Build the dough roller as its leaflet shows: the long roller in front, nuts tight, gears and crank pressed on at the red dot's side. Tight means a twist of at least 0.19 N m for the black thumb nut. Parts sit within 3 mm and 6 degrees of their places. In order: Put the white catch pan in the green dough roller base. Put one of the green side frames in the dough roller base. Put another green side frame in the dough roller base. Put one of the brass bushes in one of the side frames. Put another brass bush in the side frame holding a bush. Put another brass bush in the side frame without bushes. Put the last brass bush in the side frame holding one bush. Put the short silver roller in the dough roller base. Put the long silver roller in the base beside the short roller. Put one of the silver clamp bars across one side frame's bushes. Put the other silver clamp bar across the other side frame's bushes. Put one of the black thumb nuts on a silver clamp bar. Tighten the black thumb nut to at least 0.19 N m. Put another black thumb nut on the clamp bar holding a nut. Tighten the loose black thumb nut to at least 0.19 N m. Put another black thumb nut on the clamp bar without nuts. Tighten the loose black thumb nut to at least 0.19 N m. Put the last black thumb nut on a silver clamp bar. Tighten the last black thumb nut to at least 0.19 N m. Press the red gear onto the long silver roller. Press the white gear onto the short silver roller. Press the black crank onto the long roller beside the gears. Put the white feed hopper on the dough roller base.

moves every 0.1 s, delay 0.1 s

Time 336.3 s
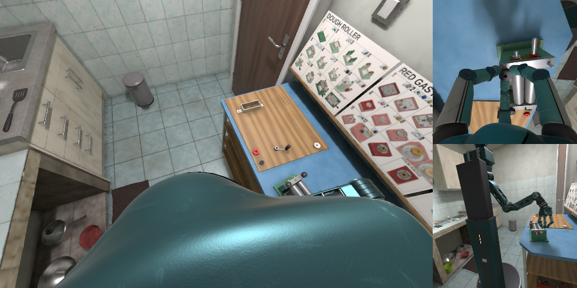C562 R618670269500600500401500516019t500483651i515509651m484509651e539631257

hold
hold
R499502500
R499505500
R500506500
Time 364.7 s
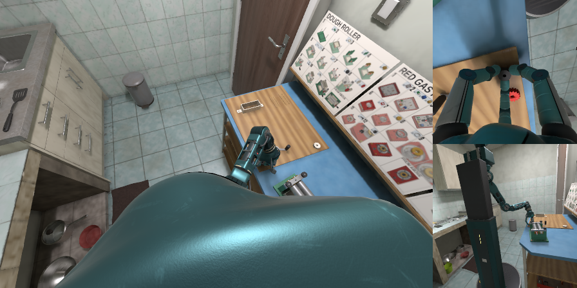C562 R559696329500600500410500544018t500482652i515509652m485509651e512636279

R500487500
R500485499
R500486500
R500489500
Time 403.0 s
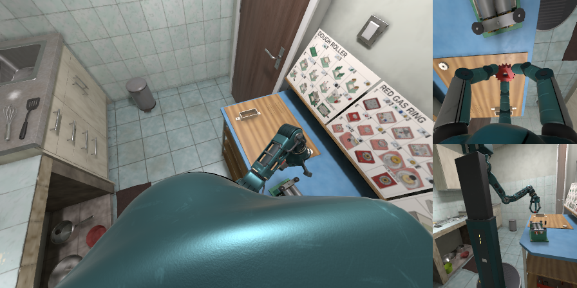C562 R580673317500600501404500528029t500478651i520512651m481511652e521635275

R515479484499506500500
R515479485500506500500
R515480485500505500500
R516479485500505500500
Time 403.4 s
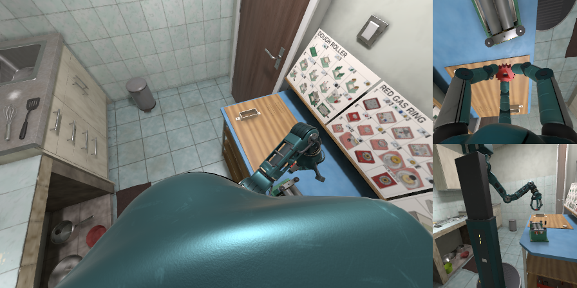C562 R586664311500600500407500536028t500478651i520512651m481511652e526633276

R516479484500505500500
R515480484500506500500
R512484486499505500500
R509488491499503500500
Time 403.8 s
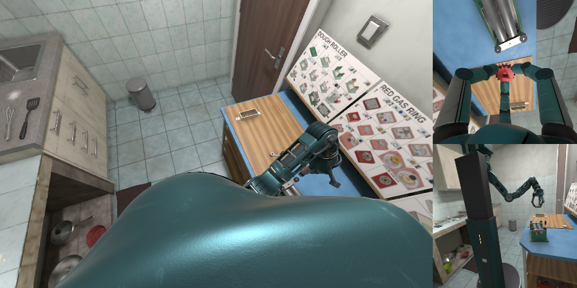C562 R593656304500600501410500543028t500478651i520512651m481511652e532630276

R504493495
hold
hold
hold
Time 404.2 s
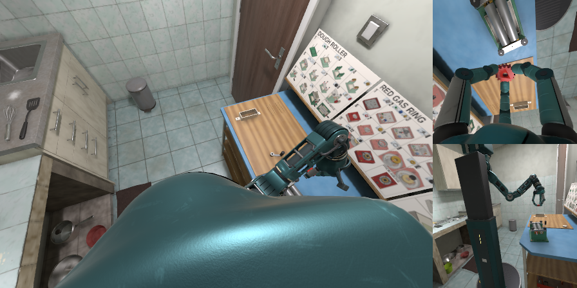C562 R595653302500600500411500545028t500478651i520512651m481511652e534629276

B497500500
B489500500
B478500499
B466500499
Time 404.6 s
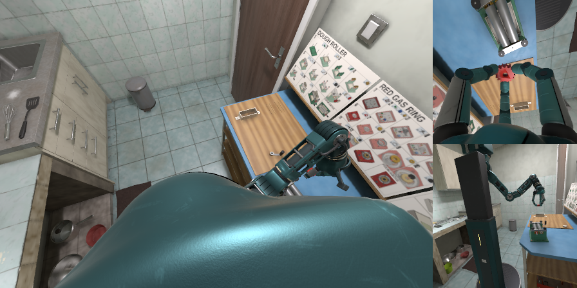C562 R595653301500600499411500545028t500478651i520512651m481511652e534629275

B454500499
R502499495 B445500498
B438500497
B433500497
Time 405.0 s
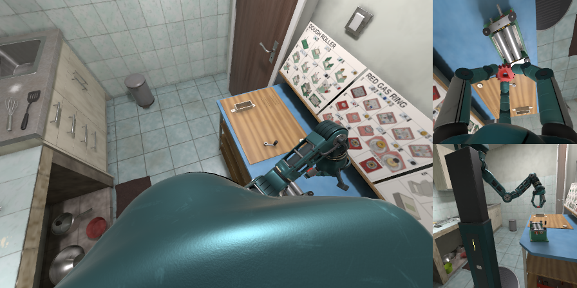C562 R595653302500600499411500545028t500478651i520512651m481511652e533629279

B431500497
B431500497
B433500497
B437500497
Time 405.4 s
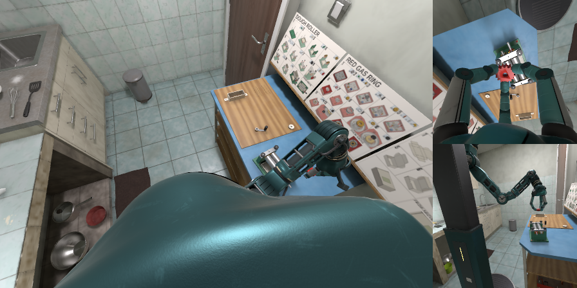C562 R595653302500600500411500545028t500478651i520512651m481511652e533629279

B444500497
B453500497
B464500498
B475500499
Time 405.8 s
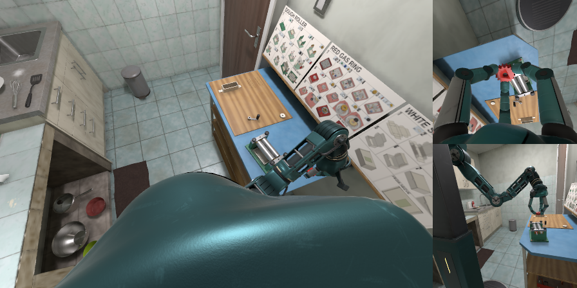C561 R595652302500600500411500545028t500478651i520512651m481511652e533629279

B488500500
hold
hold
hold
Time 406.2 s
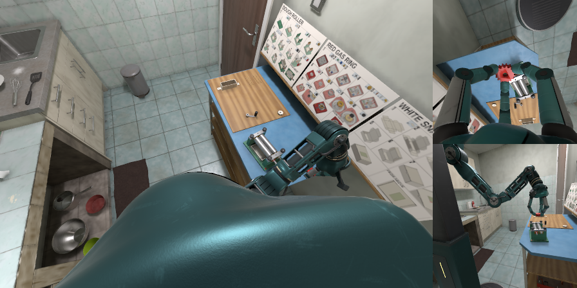C561 R595652302500600500411500545028t500478651i520512651m481511652e534629276

hold
hold
hold
R500501500
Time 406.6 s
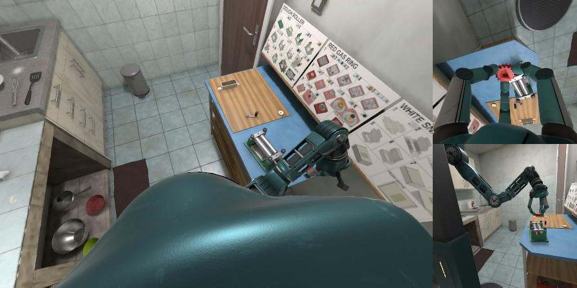C562 R595653302500600500411500545028t500478651i520512651m481511652e534629276

R499505501t500513494m518489489e500505500
R499511501e500511500
R500516500e500517500
R500519500e500520500
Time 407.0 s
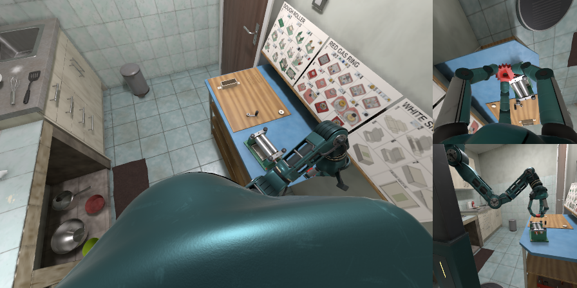C562 R595653302500600500411500545028t500478651i520512651m481511651e534628275

R500524499e499522500
R500526500e498523499
R500526500e499523499
R500523500e500523500
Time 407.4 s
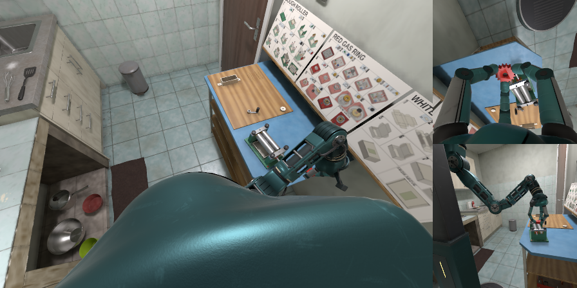C562 R595654302500600500411500545028t500478651i520512651m481511651e534628276

R500523500i483489490m517489490e500523500
R500522500e500523500
R499523500i483489490m517489490e500523500
R499523500i483489491m517489490e500523500
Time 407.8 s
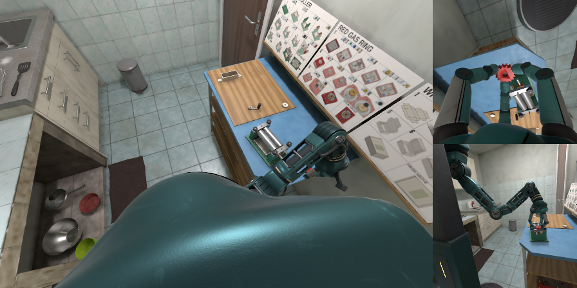C562 R595654302500600500411500545029t500478651i520512651m481511651e533628275

R500522500e500522500
R500522500i483489491m517489490e500522500
R500521500i483489491m517489490e500522500
R500521500i483489491m517489490e500522500
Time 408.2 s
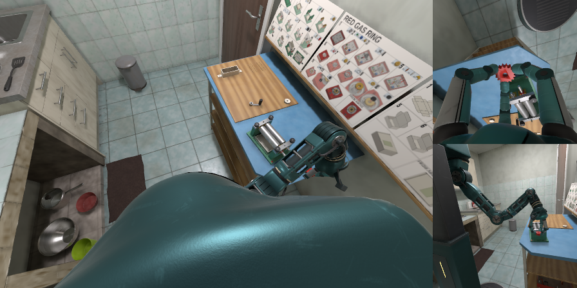C562 R595654302500600500411500545029t500478651i520512651m481511651e534628275

R500521500i483489491m517489491e500522500
R500522500i483489491m517489491e500522500
R500521500i483489491m517489491e500522500
R500522500i483489491m517489490e500522500
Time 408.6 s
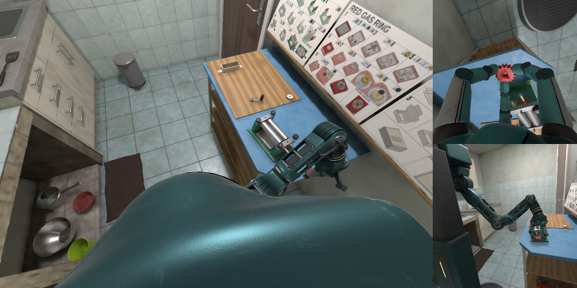C562 R595654302500600500411500545029t500478651i520512651m481511651e534629275

R500521500i483489491m517488490e500522500
R499521500i483489491m517488490e500522500
R500521500i483489491m517488491e500522500
R500522500i483489491m517488491e500522500
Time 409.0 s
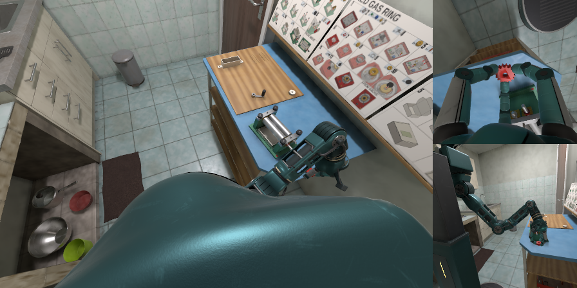C562 R595654302500600500411500545029t500478651i520512651m481511651e534628276

R500522500i483489491m517488490e500522500
R500519500i483489491m517488490e501521500
R500515500i483489491m517488490e502520501
R500510500i483489491m517488490e502514501
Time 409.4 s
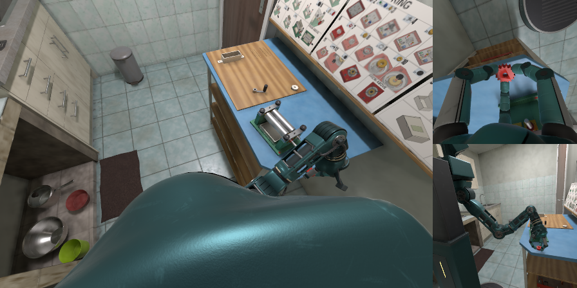C562 R595654302500600500411500545029t500478651i520512651m481511651e534628276

R500505500i483489491m517488490
R500501500i483489491m517488490
Ri483489491m517488490
Ri483488491m517488490
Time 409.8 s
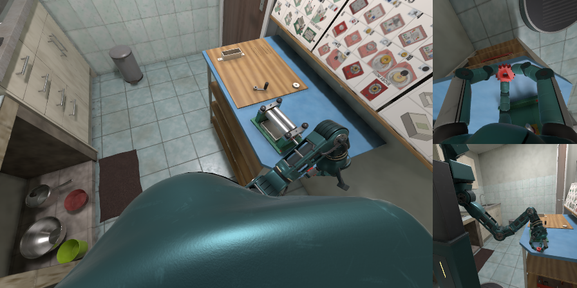C562 R595652302500600500411500545029t500478651i520512651m481511651e534629276

Ri483488491m517488490
Ri483488491m517488490
R500500500502501502500i483488490m517488490
R499499501504501504500i483488490m517488490
R499498503507502507500i483488490m517488490
R498497504510504510500i483488490m517488490
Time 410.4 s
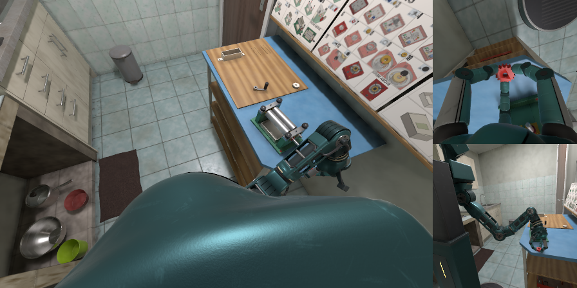C562 R595652302497600502411497546029t500478651i520512651m481511651e535628276

R498496504511504511500i483488491m517488490
R498495504512504512500i483488491m517488490
R499497504512504512500i483488491m517488490
R499498504512504511500i483488490m517488490
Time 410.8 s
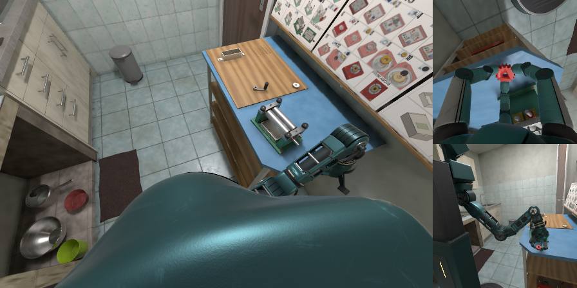C562 R594651304483597518416477548029t500478651i520512651m481511651e540626274

R500499505513503510500i483488490m517488490
R500499505513503510500i483488490m517488490
R501499505513503511500i483488491m517488491
R500499505513503511500i483488491m517488490
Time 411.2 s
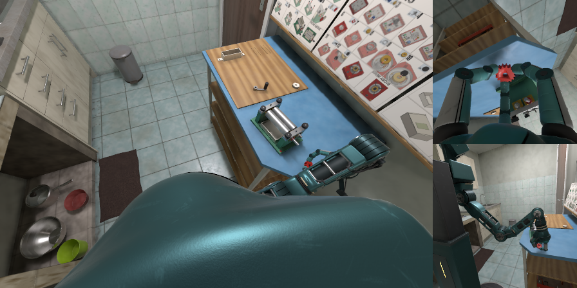C562 R593650307470589535423456546029t500478651i520512651m481511651e545624270

R499499505512504511500i483488490m517488490
R498498505512504511500i483488490m517488490
R497497504512504512500i483488490m517488490
R497496504512504512500i483488491m517488491
